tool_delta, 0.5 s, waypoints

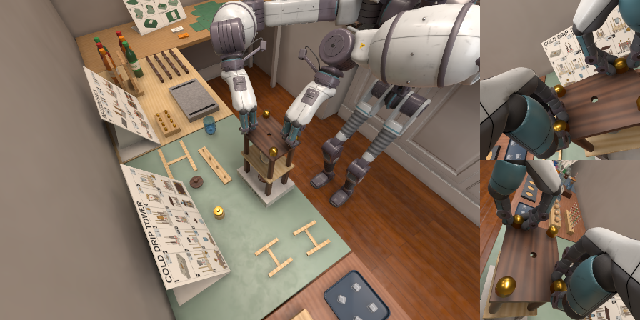R -1 533 521, 0 100 1, 18 1 -98, 14, tips 21 41 152, 34 76 154, 8 74 153. L 149 533 461, 1 100 -1, 64 0 77, 14, tips 23 -41 153, 33 -75 154, 9 -75 154. Base. Camera 861, -3 82 58, 100 4 0

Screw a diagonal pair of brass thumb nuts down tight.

R501500498498500593486t504522493i498487496m500490496 L499500498501501593486t501478493i498510497m499510496 B500500500
